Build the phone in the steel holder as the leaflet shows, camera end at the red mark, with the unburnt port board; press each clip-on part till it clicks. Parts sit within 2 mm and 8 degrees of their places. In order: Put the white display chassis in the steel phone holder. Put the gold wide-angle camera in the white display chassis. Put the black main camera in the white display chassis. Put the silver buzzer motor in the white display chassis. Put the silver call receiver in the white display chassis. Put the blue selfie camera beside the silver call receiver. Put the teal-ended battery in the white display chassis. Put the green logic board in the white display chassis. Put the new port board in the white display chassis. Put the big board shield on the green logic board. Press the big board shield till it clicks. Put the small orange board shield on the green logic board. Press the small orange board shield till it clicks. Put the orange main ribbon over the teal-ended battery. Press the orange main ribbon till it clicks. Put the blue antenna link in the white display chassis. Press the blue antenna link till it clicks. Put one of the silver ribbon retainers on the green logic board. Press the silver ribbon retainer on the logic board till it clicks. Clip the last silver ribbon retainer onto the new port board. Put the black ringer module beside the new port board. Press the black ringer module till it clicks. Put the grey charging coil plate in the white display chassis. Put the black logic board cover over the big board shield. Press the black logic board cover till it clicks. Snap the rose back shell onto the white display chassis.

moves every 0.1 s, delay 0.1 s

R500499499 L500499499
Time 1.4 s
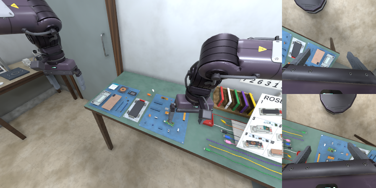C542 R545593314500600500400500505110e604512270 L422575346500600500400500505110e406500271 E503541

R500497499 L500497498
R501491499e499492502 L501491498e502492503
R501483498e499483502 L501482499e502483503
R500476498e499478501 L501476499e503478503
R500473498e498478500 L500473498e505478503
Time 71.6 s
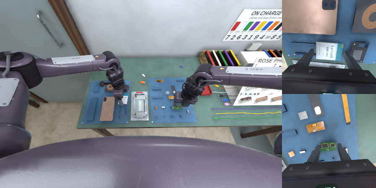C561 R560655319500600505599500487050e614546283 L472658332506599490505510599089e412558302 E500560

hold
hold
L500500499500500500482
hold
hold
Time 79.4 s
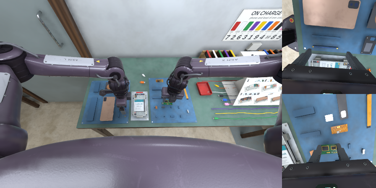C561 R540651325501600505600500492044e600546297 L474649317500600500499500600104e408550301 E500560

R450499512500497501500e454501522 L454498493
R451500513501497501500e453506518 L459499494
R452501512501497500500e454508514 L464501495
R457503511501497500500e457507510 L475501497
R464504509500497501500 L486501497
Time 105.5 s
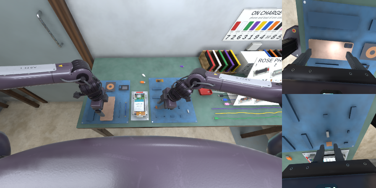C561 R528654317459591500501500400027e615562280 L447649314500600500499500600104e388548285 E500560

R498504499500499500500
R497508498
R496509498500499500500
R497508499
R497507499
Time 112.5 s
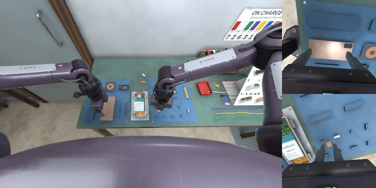C561 R529654313503600502599497485024e585540305 L447649314500600500499500600104e388548284 E500560

R500500499498487502500
R500501499499494501500
R500502499
hold
R501500499
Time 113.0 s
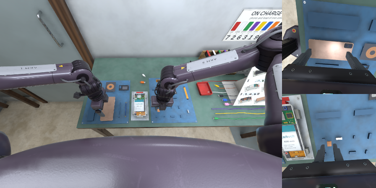C561 R528655312500600500600500503024e587541304 L447649314500600500499500600104e388548285 E500560

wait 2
R501504499
R501509499501501500500
R501510499e501512500
R501509499e502513499
R501508499e503512499
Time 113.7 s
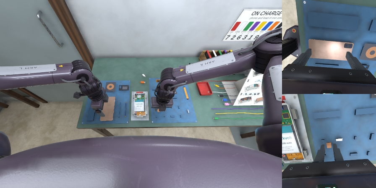C561 R529658312500600500600500502024e587544304 L447649314500600500499500600104e388548285 E500560

R500506499e502511499
hold
hold
hold
R501500499500500500484
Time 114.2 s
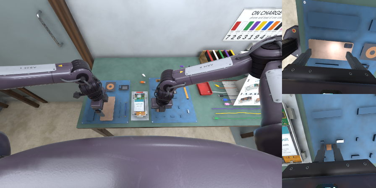C561 R529661312500600500600500502024e588548304 L447649314500600500499500600104e388548284 E500560

hold
hold
hold
hold
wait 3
R500495499
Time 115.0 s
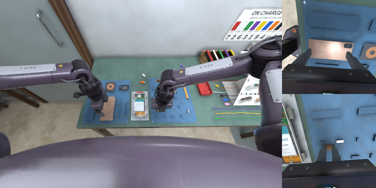C561 R529661312500600500600500502015e588548304 L447649314500600500499500600104e388548284 E500560

R499490500500502500500
R496485503500511500500
R492483507500521500500
R487486512500529500500
R483491516500534500500
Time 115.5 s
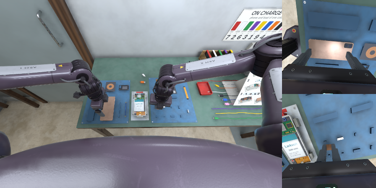C561 R526654315500600500598500479015e588546304 L447649314500600500499500600104e388548285 E500560

R481495518500535500500e482506507
R480497518500536500500
R480498518501536500500
R481499517501536500500
R481500518501536500500
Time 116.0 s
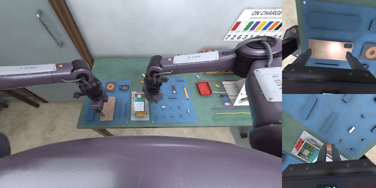C561 R515652325500600500563500422015e580550307 L447649314500600500499500600104e388548284 E500560

R481501518500535501500
R483501516500532501500
R485502513501527500500
R490502509501519500500e485503502
R494501505500512500500
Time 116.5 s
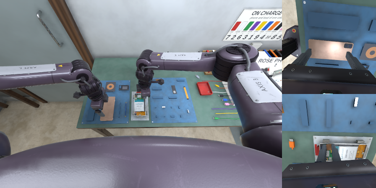C561 R506654334500600500509500400015e570557308 L447649314500600500499500600104e388548284 E500560

R498501502500506500500
R501502500
R501501499
hold
hold
R500502499
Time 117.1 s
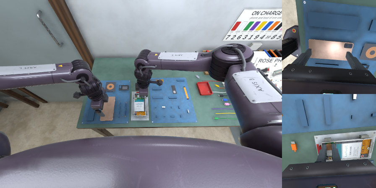C561 R505654335500600500501500400015e567557309 L447649314500600500499500600104e388548284 E500560

R500504499
R501504499
R501503499
R501502499
hold
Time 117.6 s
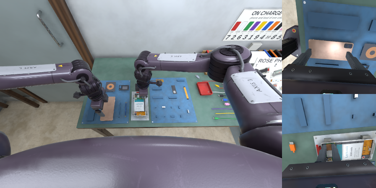C561 R504656335500600500501500400015e567558309 L447649314500600500499500600104e388548284 E500560

hold
R501500499500500500510
R501500499500500500505
hold
hold
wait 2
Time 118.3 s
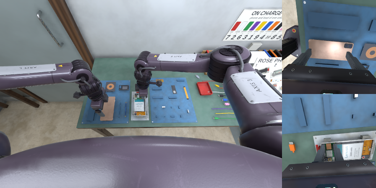C561 R504656335500600500501500400024e567558309 L447649314500600500499500600104e388548285 E500560

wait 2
R501498499
R501496499500500500481
R501495500
R501496499
hold
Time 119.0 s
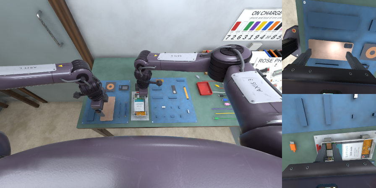C561 R504655336500600500501500400020e567558309 L447649314500600500499500600104e388548284 E500560

R501500499
R501502499
R500503499
R500503499
R501504499
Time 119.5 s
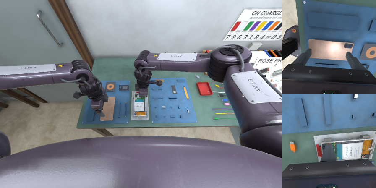C561 R504656336500600500501500400000e567558309 L447649314500600500499500600104e388548284 E500560

R502505499
R502506499
hold
hold
hold
R502502499
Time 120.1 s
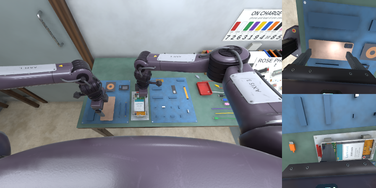C561 R504657336500600500501500400000e566559309 L447649314500600500499500600104e388548285 E500560

R502499499
R502495499
R504491499500502500520
R512489500500509500500
R522491501500517500500
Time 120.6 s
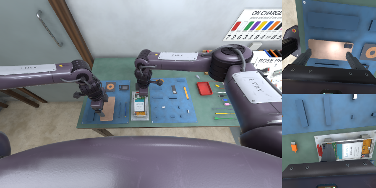C561 R505655336500600500500500400000e567557308 L447649314500600500499500600104e388548284 E500560

R536493503500524501500
R547495504500528501500
R552496505500529500500
R552496505500529500500e536497486
R552498505500529500500e533496485
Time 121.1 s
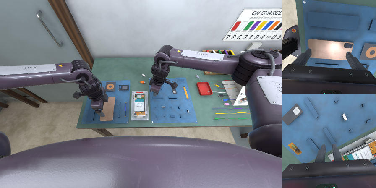C561 R528651338500600500451500413020e585558304 L447649314500600500499500600104e388548284 E500560

R552499506500529500500
R552500505500529500500
R552501505500530500500
R552503505500530500500
R551503505500529500500
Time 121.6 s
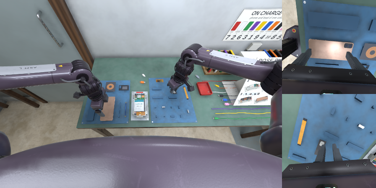C561 R556651342500600500412500453020e603557293 L447649314500600500499500600104e388548284 E500560

R546504505500526499500
R539504504500522499500
R528503502500515500500
R517503501500509500500e503497497
R507503500500504500500
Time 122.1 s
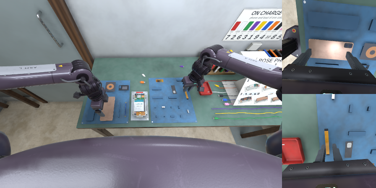C561 R577654344500600500400500492020e612558285 L447649314500600500499500600104e387548284 E500560

R501502500
hold
hold
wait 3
R499499498
hold
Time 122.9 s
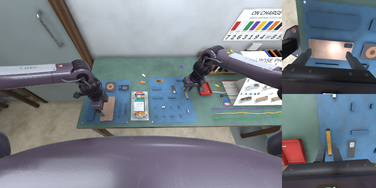C561 R578655344500600500400500494020e612557285 L447649314500600500499500600104e387548284 E500560

hold
hold
R500504499
R500508499
R500510499
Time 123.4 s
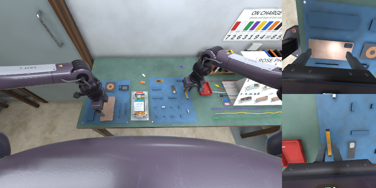C561 R578656344500600500400500494020e612557285 L447649314500600500499500600104e387548284 E500560

R500509499501501500500
R500507499
R500505499
R499503499
hold
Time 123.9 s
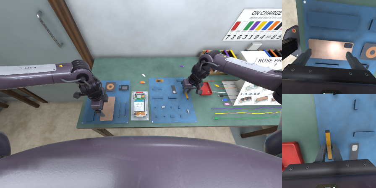C561 R578660344500600500400500495020e611559285 L447649314500600500499500600104e387548284 E500560

hold
R500499499500500500480
hold
hold
hold
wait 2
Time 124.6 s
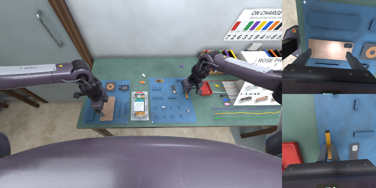C561 R578661344500600500400500495011e611560286 L447649314500600500499500600104e387548284 E500560

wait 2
R500495498500499500500
R498490498500497500500
R492485497500488500500
R484482494500476500500
R475484491500467499500
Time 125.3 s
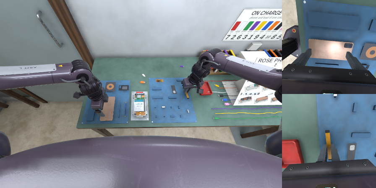C561 R576657344500600500401500486011e611558285 L447649314500600500499500600104e387548284 E500560

R467489488500461499500
R463493487500459500500e488495513
R463496487499459500500e485495515
R463497487499459500500e483497516
R463497487500459500500e483498515
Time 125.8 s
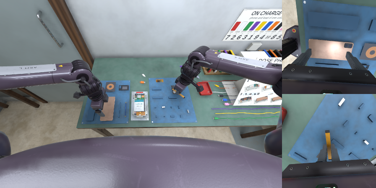C561 R561652339500600500429500429011e608555290 L447649314500600500499500600104e388548285 E500560

R462497488500459501500e482497515
R462498487500458501500e479497516
R463499487500458500500e477498516
R464500487500459500500e475497516
R463500487500459500500
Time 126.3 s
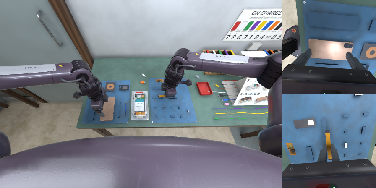C561 R539651332500600500509500400011e597553298 L447649314500600500499500600104e388548284 E500560

R463500487500459500500
R463500487500459500500
R463501487500459500500
R463502487500459501500
R464502487500459501500e466495510
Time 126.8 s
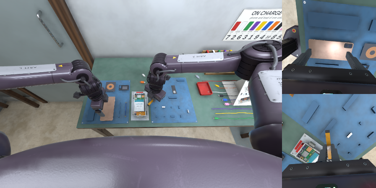C561 R518651325501600500577499437011e582552306 L447649314500600500499500600104e388548284 E500560

R469502489501463500500
R473502490501469500500
R481503492500478500500
R489502496500486501500
R496502498
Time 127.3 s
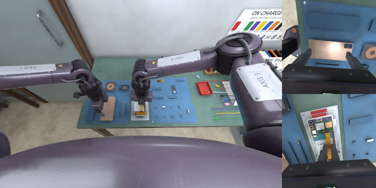C561 R502653320501600500600499495011e566550310 L447649314500600500499500600104e388548284 E500560

R500502499500498500500
hold
hold
hold
hold
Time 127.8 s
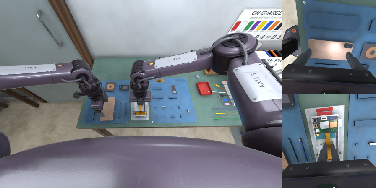C561 R500654319500600500600500501011e565550310 L447649314500600500499500600104e388548284 E500560

R501500499
R502500499
hold
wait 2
R501502499
R501505499
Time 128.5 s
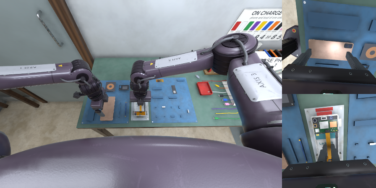C561 R500654319500600500600500501011e565550310 L447649314500600500499500600104e388548284 E500560

R501506499
R500504500
hold
R501500499
hold
hold
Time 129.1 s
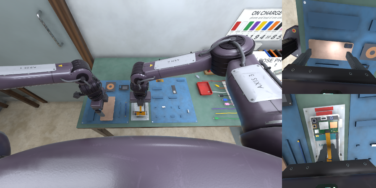C561 R500656320500600500600500501011e564552310 L447649314500600500499500600104e388548285 E500560

R501500499500500500510
R501500499500500500505
hold
hold
hold
hold
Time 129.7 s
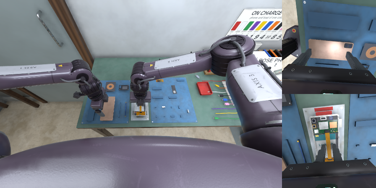C561 R500656320500600500600500501016e564552310 L447649314500600500499500600104e388548285 E500560

hold
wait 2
R501497499
R501494499500500500484
R500494499
hold
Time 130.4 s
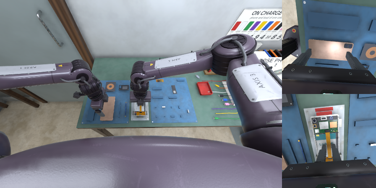C561 R500655320500600500600500501016e565551310 L447649314500600500499500600104e388548284 E500560

R501499499
R502501499
R501502500
R501502499
R501503499
